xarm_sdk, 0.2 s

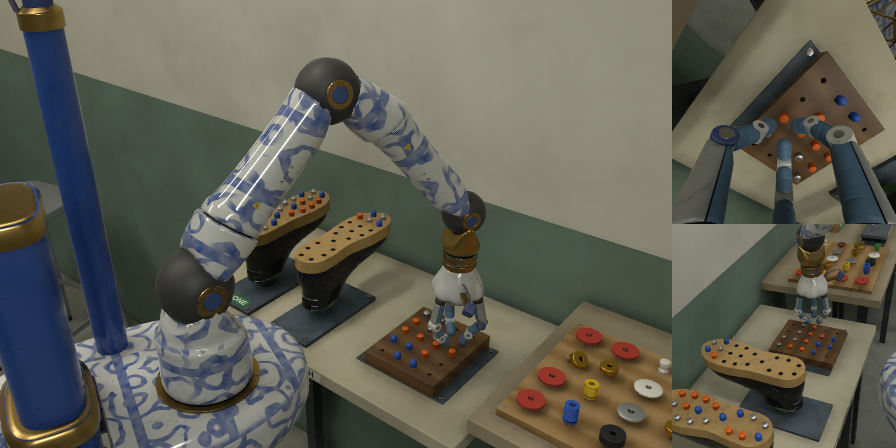R 515 -5 74, -2 0 -100, -61 79 1, 20, tips 0 -18 147, 16 9 147, -15 9 147. Base. Camera -112 -859 862, 37 80 -47, 90 -43 -2
arm.set_servo_cartesian([514.7, -4.8, 74.2, 179.5, -0.9, -142.2])
arm.set_gripper_position(120)
arm.move_thumb(0.0, -18.3, 146.9)
arm.move_index(15.8, 8.9, 146.8)
arm.move_middle(-15.2, 8.9, 146.6)
base.move(0.0, 0.0, 0.0)

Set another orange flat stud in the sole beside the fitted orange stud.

arm.set_servo_cartesian([514.5, -6.7, 52.0, 179.8, -0.5, -142.4])
arm.move_index(16.0, 8.9, 146.8)
arm.move_middle(-15.3, 8.8, 147.1)
